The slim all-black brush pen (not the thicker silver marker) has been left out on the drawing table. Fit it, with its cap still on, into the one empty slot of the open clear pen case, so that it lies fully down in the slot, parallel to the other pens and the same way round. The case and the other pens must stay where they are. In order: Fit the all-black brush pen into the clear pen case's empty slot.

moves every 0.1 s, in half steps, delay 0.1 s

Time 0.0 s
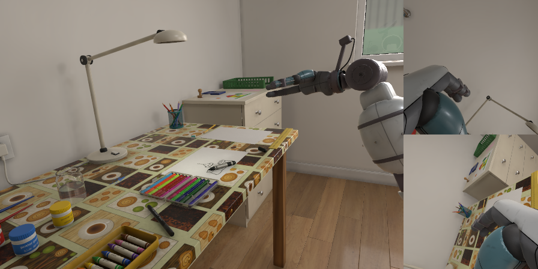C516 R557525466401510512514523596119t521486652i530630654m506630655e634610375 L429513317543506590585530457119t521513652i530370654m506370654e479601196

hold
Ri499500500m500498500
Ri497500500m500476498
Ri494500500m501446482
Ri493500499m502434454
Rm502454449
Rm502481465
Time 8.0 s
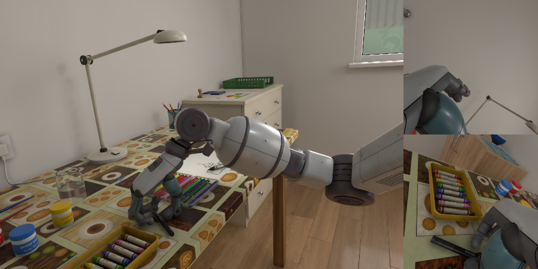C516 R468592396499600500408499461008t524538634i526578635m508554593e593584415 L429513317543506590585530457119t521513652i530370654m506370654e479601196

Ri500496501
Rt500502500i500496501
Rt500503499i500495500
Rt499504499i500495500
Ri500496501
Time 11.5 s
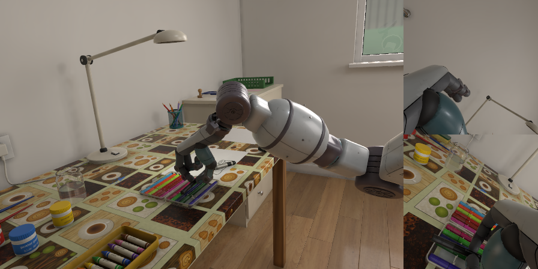C516 R492581424499600499418500558000t524543633i527569635m509555581e615581416 L429513317543506590585530457119t521513652i530370654m506370654e479601196

hold
hold
hold
hold
R500510504
R501520507
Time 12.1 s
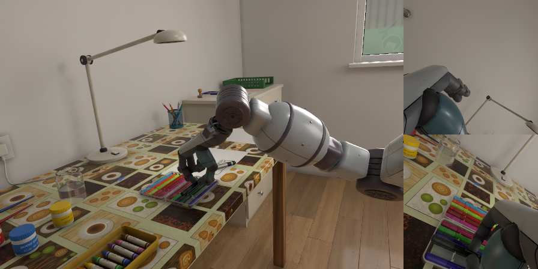C516 R493583425500600500422500563000t524543633i527569635m509555581e615582415 L429513317543507590585530457119t521513652i530370654m506370654e479601196

R501524507
R503520504
R502516501
R500512500
hold
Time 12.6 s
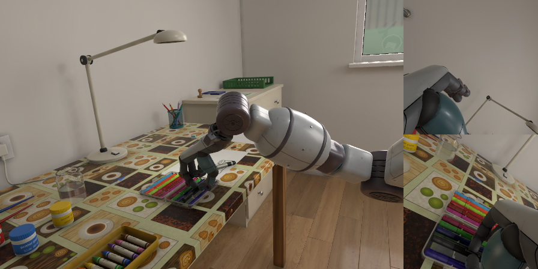C516 R493588427500600500422500563000t524543633i527569635m509555581e617583414 L429513317543507590585530457119t521513652i530370654m506370654e479601196

hold
hold
hold
R500498500t500501500i500499500
Rt500499500i500501500
R500498500
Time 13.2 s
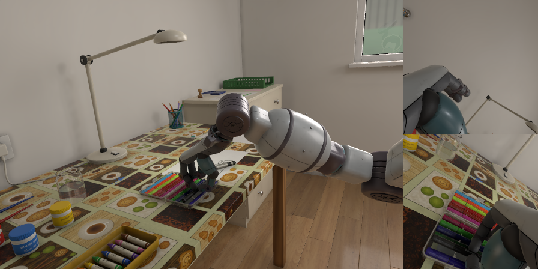C516 R493588427500600500422500563000t524543633i527570635m509555581e617583414 L429513317543507590585530457119t521513652i530370654m506370654e479601196

R500496500t500499500i500501500
R500492500t500499500i500501500
R500484500503500502500t500497500i499503500
R502476501506500506500t500496500i499506500m500499505
R504472500513500514500t500498500m500500507
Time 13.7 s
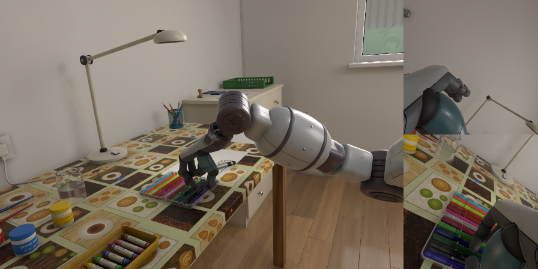C516 R493586427499600501422499563003t524540633i527573635m509555581e617583414 L429513317543506590585530457119t521513652i530370654m506370654e479601196

R508474498520500521500m500500508
R509478496525500525500m500500506
R508480498525500525500
R509482500525500525500m500500502
R511484501526500524500m500500502
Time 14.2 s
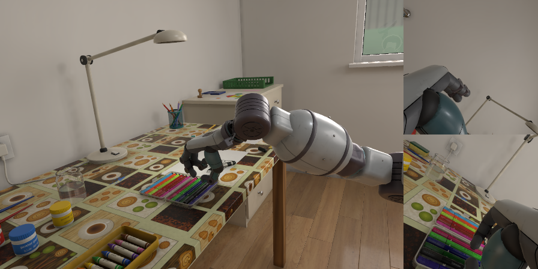C516 R494579427481596519425473560006t524539633i526577635m509554591e627584411 L429513317543506590585530457119t521513652i530370654m506370654e479601196

R512486502526500526500
R512488502526500526500
R512490502525500525500
R512492502524500523500
R508496502516500516500
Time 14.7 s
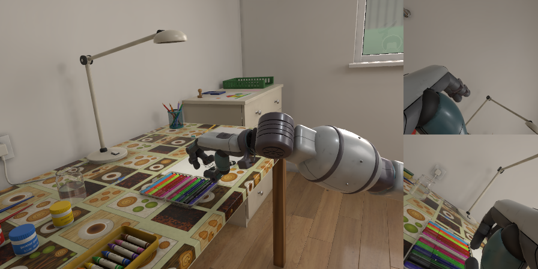C516 R496575429460583539434445551006t524539633i526577635m509554593e641589401 L429513317543506590585530457119t521513652i530370654m506370654e479601196

hold
hold
hold
hold
Ri500501501
Rt515507503i499508504m500501503
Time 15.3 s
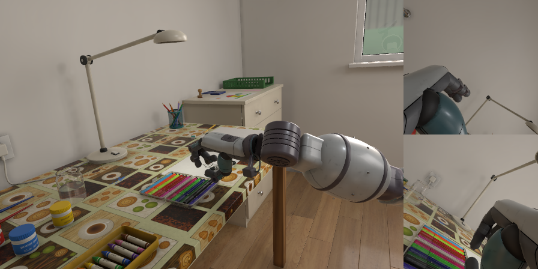C516 R496574429456579543437439548006t524539633i526577635m509554593e644592395 L429513317543506590585530457119t521513652i530370654m506370654e479601196

Rt543526499i496546511m498515539
Rt556547486i501575501m496568562
Rt543562468i507576484m498622532
Rt510563459i512546480m500616489
Rt489545468i510519487
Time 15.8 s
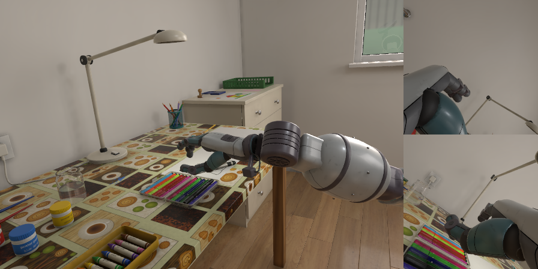C516 R496574429456579543437439548040t589595614i529660634m505650652e644592395 L429513317543506590585530457119t521513652i530370654m506370654e479601196

Rt487521485i506509492m501513490
Rt493503500i499493507m500491508
Rt497483512i490455528m499443526
Rt489466517i489416532m500391502
Rt475452511i494408517m502389456
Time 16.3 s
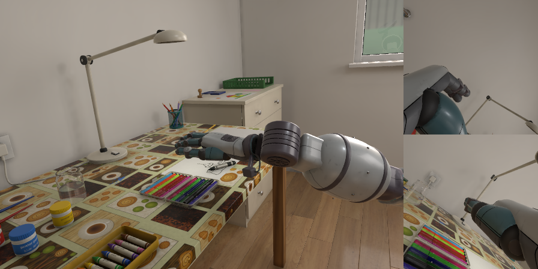C516 R496574429456579543437439548008t573616602i529643647m505646653e644592395 L429513317543506590585530457119t521513652i530370654m506370654e479601196

Rt461447496i500435500m503435444
Rt471462493i501469495m502481465
R500500500t482479494i501488497m501497490
Rt491494497i501493498m500499493
R500504500t496498498m500500494
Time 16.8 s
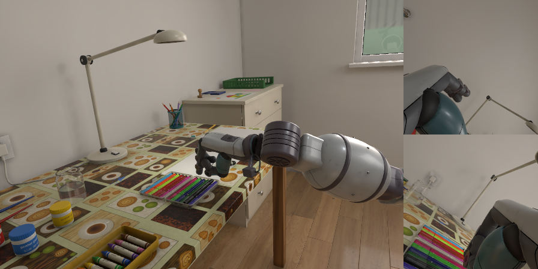C516 R496574429456579543437439548000t534557602i525563655m508554599e644592395 L429513317543506590585530457119t521513652i530370654m506370654e479601196

R500518500t498499499i500498499
R500532500t499499499
R500538500i500502501e511512481
R501534498i500501501e510510483
R500526500i500499500e506508485
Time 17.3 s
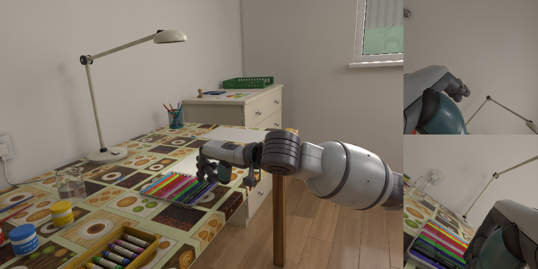C516 R496581429457579543437439548000t530555600i526561654m508554593e646594392 L429513317543507590585530457119t521513652i530370654m506370654e479601196

R500518500e504506489
R500516500i500499500e503504490
R500516500e503504490
R500510500e501504494
Re501502498
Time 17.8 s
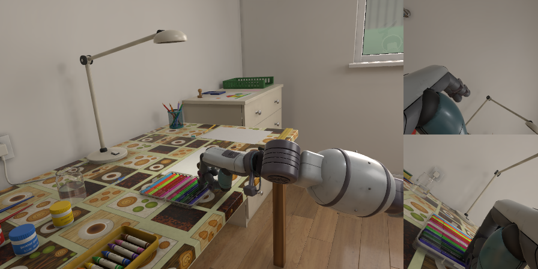C516 R496585429456579544437439548000t530554600i526560654m508554593e647595389 L429513317543506590585530457119t521513652i530370654m506370654e479601196

hold
hold
R502480501i500498499
R502454501
R499424502i500499500e479472546
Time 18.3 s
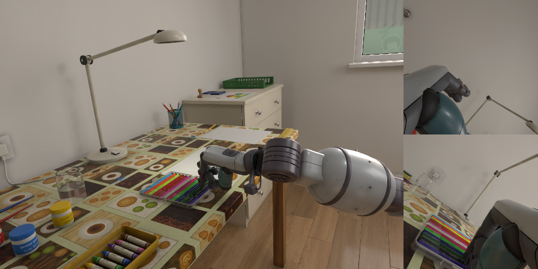C516 R497582429456579543437439548000t530554600i526559653m508554593e647595390 L429513317543506590585530457119t521513652i530370654m506370654e479601196

R498410499i500501501e473466556
R500406500e469464556
R500418500e473468549
R499450502e482478531
R499480502
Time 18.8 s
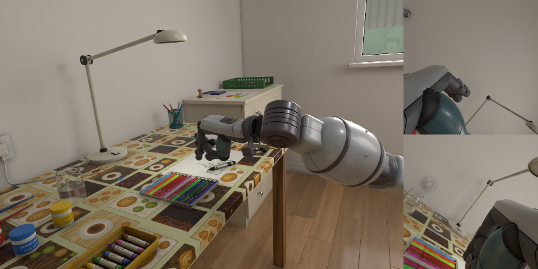C516 R497563429456579543437439548000t530554600i526560654m508554593e641588402 L429513317543506590585530457119t521513652i530370654m506370654e479601196

hold
R500500500
hold
hold
hold
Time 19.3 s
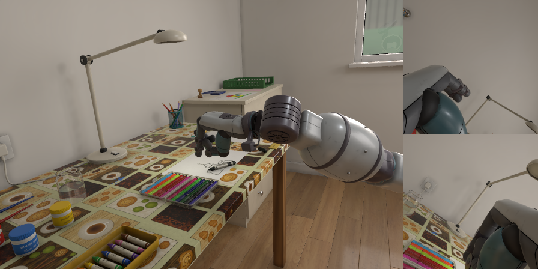C516 R497560429456579543437439548000t530554600i526560654m508554593e640586404 L429513317543506590585530457119t521513652i530370654m506370654e479601196

hold
hold
hold
hold
hold
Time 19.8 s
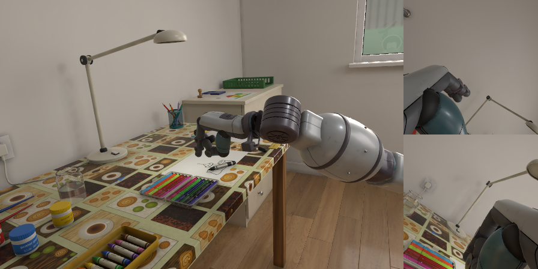C516 R497560429456579543437439548000t530554600i526560654m508554593e640586404 L429513317543506590585530457119t521513652i530370654m506370654e479601196

done
